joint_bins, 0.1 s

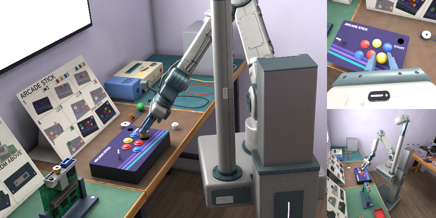R joints 1 45 71 141 -125 26 -96, 233 407 95, 3 61 -79, 100 -5 0, 32. Torso joints 495. Base. Camera -1238 284 867, 90 3 -43, -1 -100 -9

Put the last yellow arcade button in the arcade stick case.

128 130 128 128 126 129 129 60 128 128 128 128
